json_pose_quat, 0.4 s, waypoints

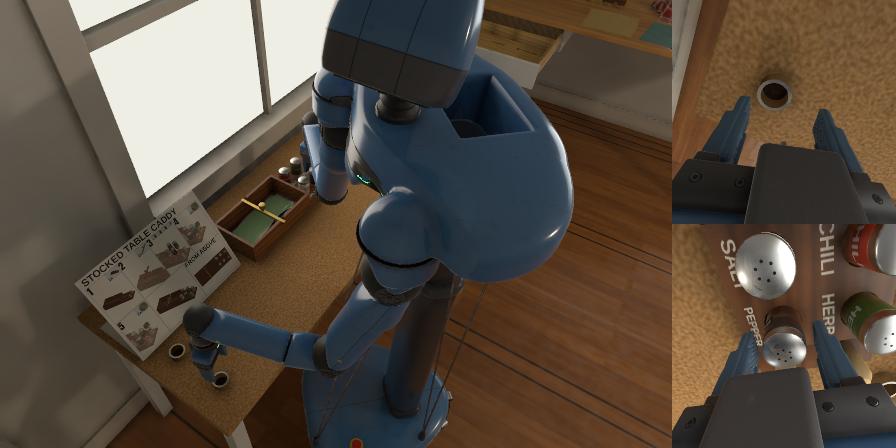R 85 -674 841, 0 0 -100, 72 -70 0, 58. L 471 48 847, 0 0 -100, -42 -91 0, 67. Base. Camera 281 687 2050, -14 -66 -74, -98 19 1
{"right": {"position": [0.085, -0.674, 0.841], "rotation": [0.001, 0.921, 0.389, 0.002], "gripper": 0.058}, "left": {"position": [0.471, 0.048, 0.847], "rotation": [0.001, -0.976, 0.217, -0.002], "gripper": 0.067}, "base": [0.000, 0.000, 0.000]}

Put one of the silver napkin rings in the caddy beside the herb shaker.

{"right": {"position": [0.090, -0.667, 0.880], "rotation": [0.000, 0.921, 0.389, 0.002]}, "left": {"position": [0.471, 0.049, 0.847]}}
